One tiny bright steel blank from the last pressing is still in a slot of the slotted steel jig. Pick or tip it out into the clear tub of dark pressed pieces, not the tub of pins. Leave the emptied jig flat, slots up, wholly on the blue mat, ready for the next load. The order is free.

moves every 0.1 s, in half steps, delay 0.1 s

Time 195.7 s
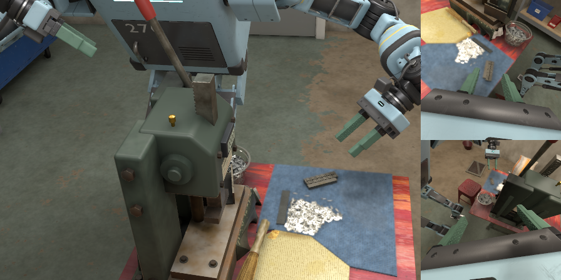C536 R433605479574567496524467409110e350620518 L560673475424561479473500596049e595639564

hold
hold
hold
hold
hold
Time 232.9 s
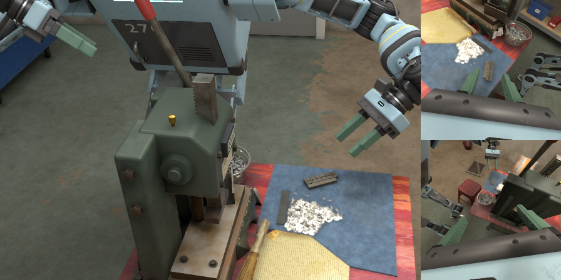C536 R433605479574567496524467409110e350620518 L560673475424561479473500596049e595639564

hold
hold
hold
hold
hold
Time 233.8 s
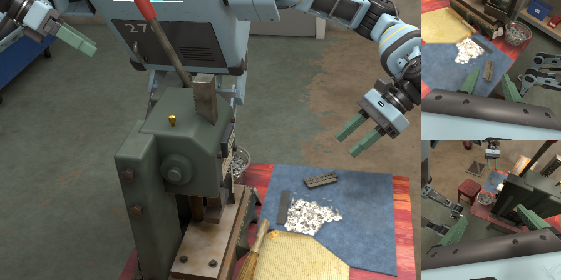C536 R433605479574567496524467409110e350620518 L560673475424561479473500596049e595639564

hold
hold
hold
hold
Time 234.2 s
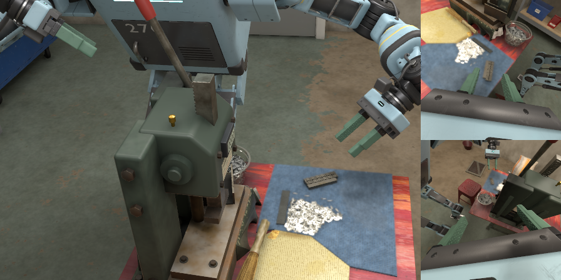C536 R433605479574567496524467409110e350620518 L560673475424561479473500596049e595639564

hold
hold
hold
hold
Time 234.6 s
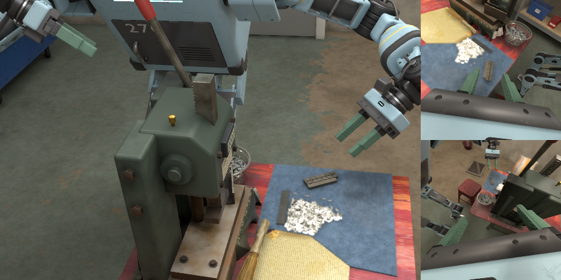C536 R433605479574567496524467409110e350620518 L560673475424561479473500596049e595639564

hold
hold
hold
hold
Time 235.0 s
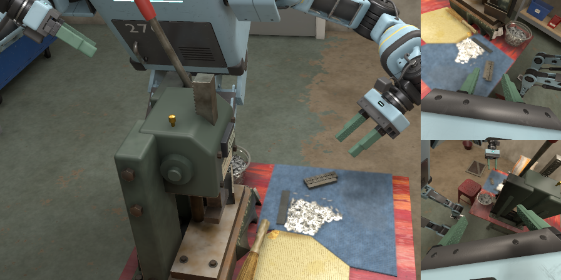C536 R433605479574567496524467409110e350620518 L560673475424561479473500596049e595639564

hold
hold
hold
hold
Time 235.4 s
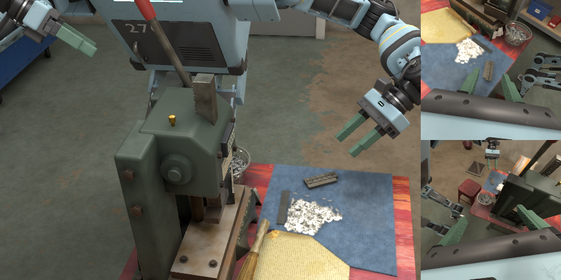C536 R433605479574567496524467409110e350620518 L560673475424561479473500596049e595639564

hold
hold
hold
hold
hold
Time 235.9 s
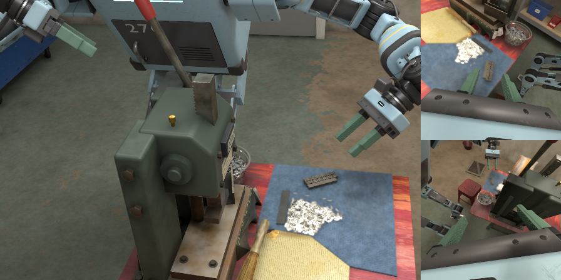C536 R433605479574567496524467409110e350620518 L560673475424561479473500596049e595639564

hold
hold
hold
hold
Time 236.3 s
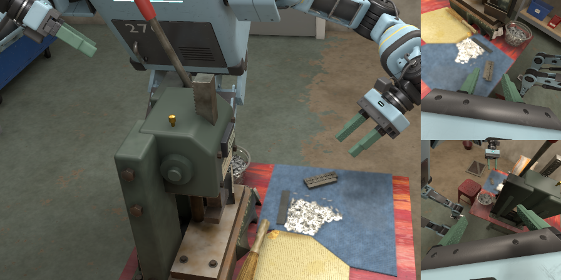C536 R433605479574567496524467409110e350620518 L560673475424561479473500596049e595639564

hold
hold
hold
hold
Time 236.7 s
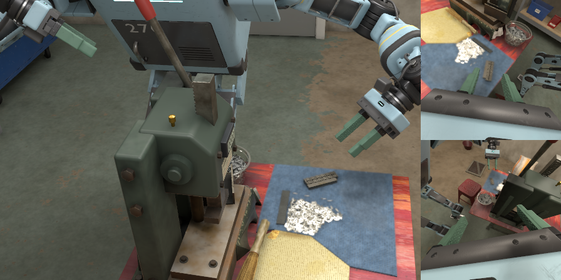C536 R433605479574567496524467409110e350620518 L560673475424561479473500596049e595639564

hold
hold
hold
hold
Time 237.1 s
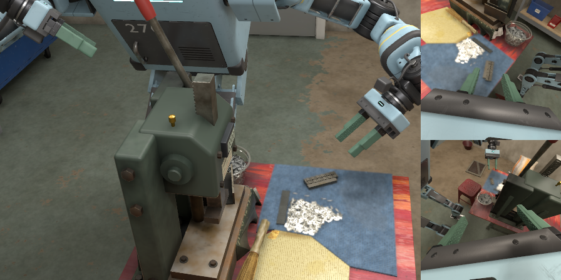C536 R433605479574567496524467409110e350620518 L560673475424561479473500596049e595639564

hold
hold
hold
hold
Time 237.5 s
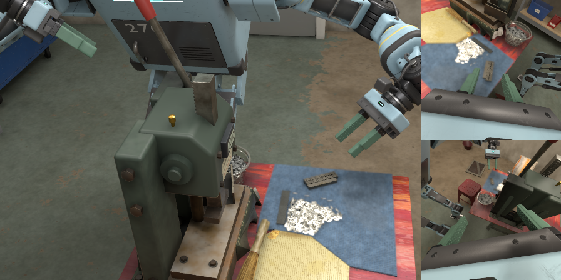C536 R433605479574567496524467409110e350620518 L560673475424561479473500596049e595639564

hold
hold
hold
hold
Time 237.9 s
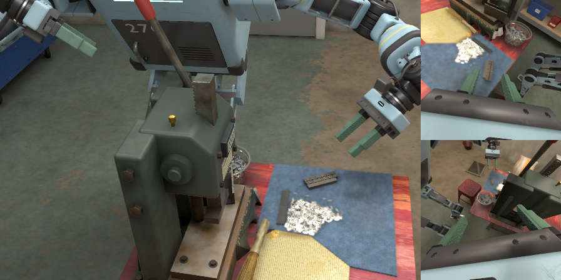C536 R433605479574567496524467409110e350620518 L560673475424561479473500596049e595639564

hold
hold
hold
hold
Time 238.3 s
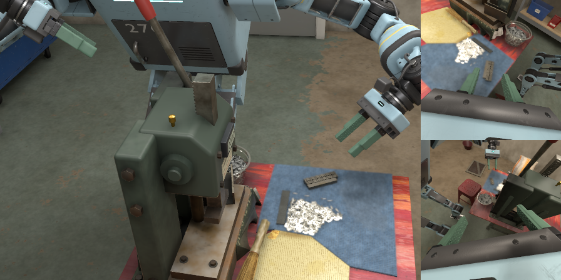C536 R433605479574567496524467409110e350620518 L560673475424561479473500596049e595639564

hold
hold
hold
hold
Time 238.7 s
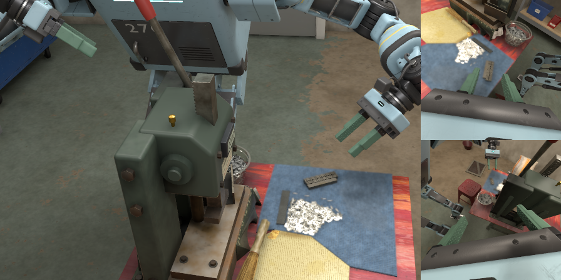C536 R433605479574567496524467409110e350620518 L560673475424561479473500596049e595639564

hold
hold
hold
hold
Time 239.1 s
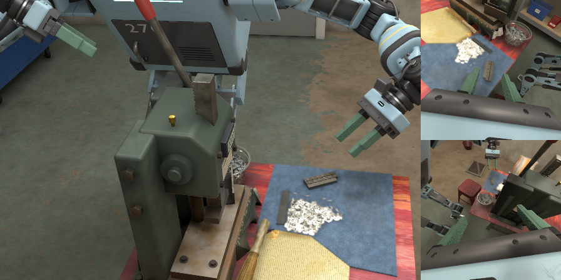C536 R433605479574567496524467409110e350620518 L560673475424561479473500596049e595639564

hold
hold
hold
hold
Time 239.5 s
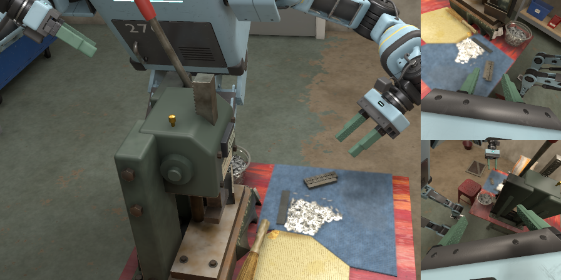C536 R433605479574567496524467409110e350620518 L560673475424561479473500596049e595639564

hold
hold
hold
hold
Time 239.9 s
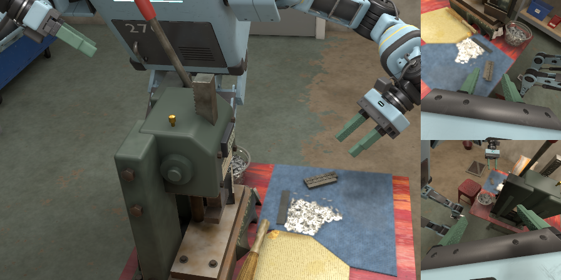C536 R433605479574567496524467409110e350620518 L560673475424561479473500596049e595639564

hold
hold
hold
hold
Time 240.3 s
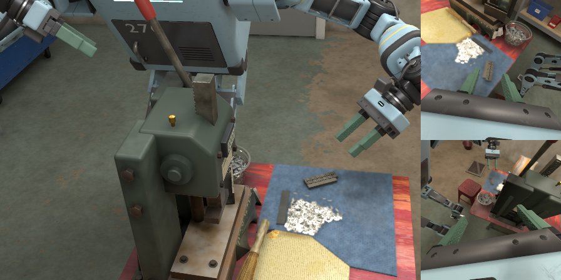C536 R433605479574567496524467409110e350620518 L560673475424561479473500596049e595639564

hold
hold
hold
hold
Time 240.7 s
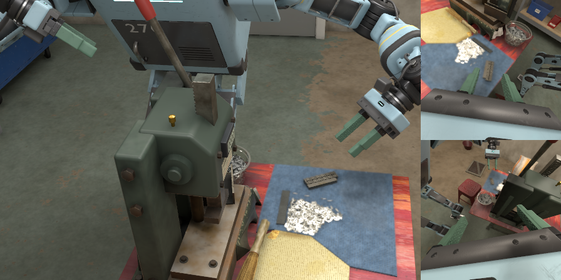C536 R433605479574567496524467409110e350620518 L560673475424561479473500596049e595639564

hold
hold
hold
hold
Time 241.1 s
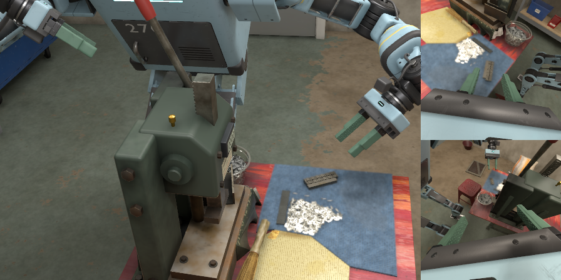C536 R433605479574567496524467409110e350620518 L560673475424561479473500596049e595639564

hold
hold
hold
hold
hold
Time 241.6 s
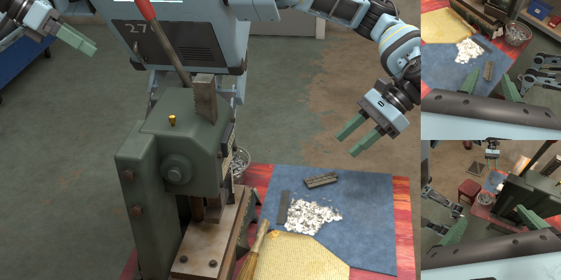C536 R433605479574567496524467409110e350620518 L560673475424561479473500596049e595639564

hold
hold
hold
hold
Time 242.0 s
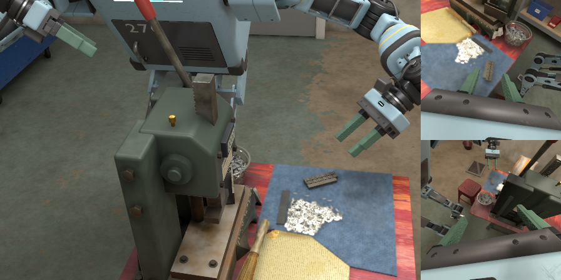C536 R433605479574567496524467409110e350620518 L560673475424561479473500596049e595639564

hold
hold
hold
hold
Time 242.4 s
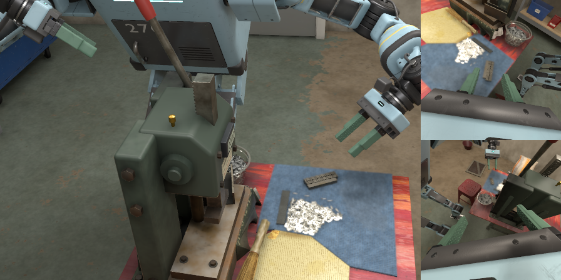C536 R433605479574567496524467409110e350620518 L560673475424561479473500596049e595639564

hold
hold
hold
hold
hold
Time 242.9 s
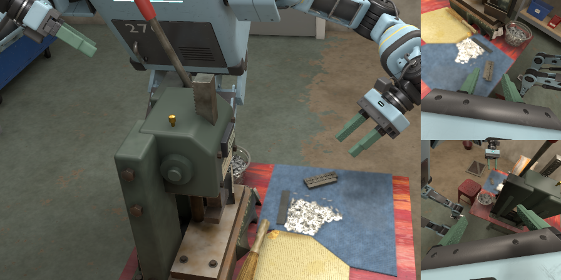C536 R433605479574567496524467409110e350620518 L560673475424561479473500596049e595639564

hold
hold
hold
hold
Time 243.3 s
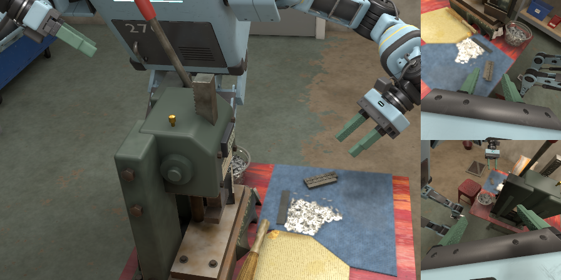C536 R433605479574567496524467409110e350620518 L560673475424561479473500596049e595639564

hold
hold
hold
hold
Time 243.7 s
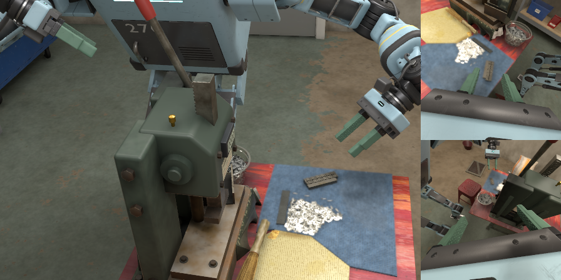C536 R433605479574567496524467409110e350620518 L560673475424561479473500596049e595639564

hold
hold
hold
hold
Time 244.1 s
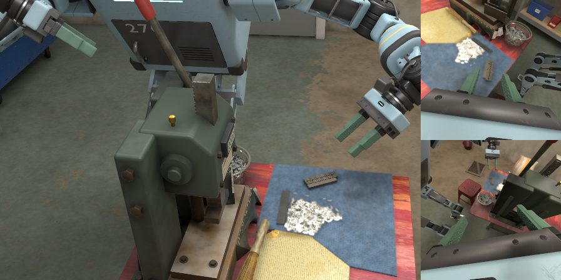C536 R433605479574567496524467409110e350620518 L560673475424561479473500596049e595639564

hold
hold
hold
hold
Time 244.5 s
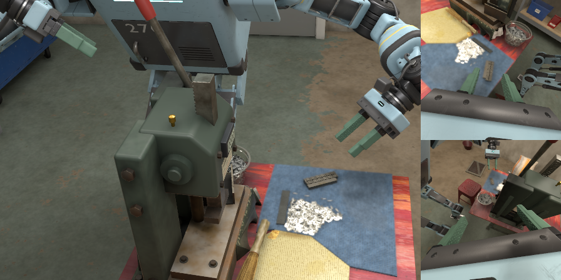C536 R433605479574567496524467409110e350620518 L560673475424561479473500596049e595639564

hold
hold
hold
hold
hold
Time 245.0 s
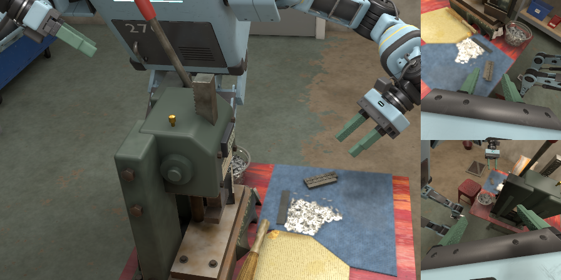C536 R433605479574567496524467409110e350620518 L560673475424561479473500596049e595639564

hold
hold
hold
hold
hold
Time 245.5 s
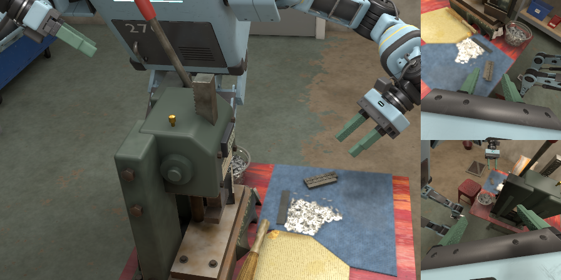C536 R433605479574567496524467409110e350620518 L560673475424561479473500596049e595639564

hold
hold
hold
hold
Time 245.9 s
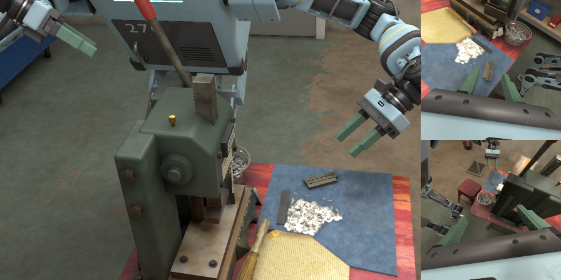C536 R433605479574567496524467409110e350620518 L560673475424561479473500596049e595639564

hold
hold
hold
hold
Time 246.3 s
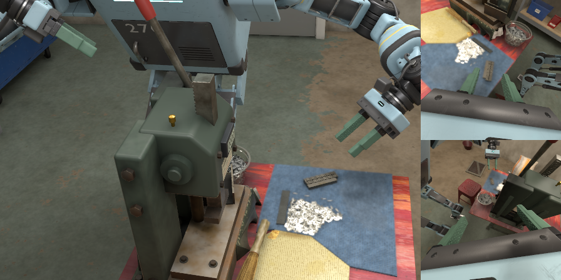C536 R433605479574567496524467409110e350620518 L560673475424561479473500596049e595639564

hold
hold
hold
hold
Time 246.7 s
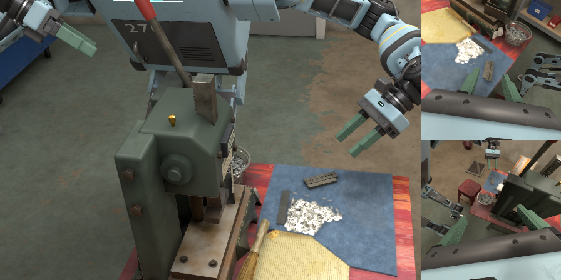C536 R433605479574567496524467409110e350620518 L560673475424561479473500596049e595639564

hold
hold
hold
hold
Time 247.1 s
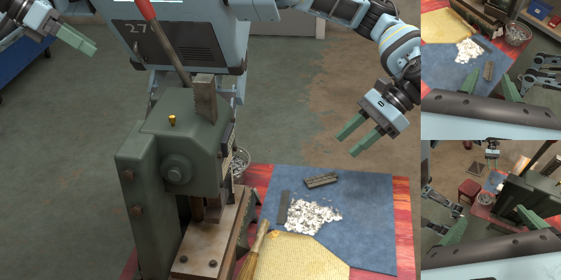C536 R433605479574567496524467409110e350620518 L560673475424561479473500596049e595639564

hold
hold
hold
hold
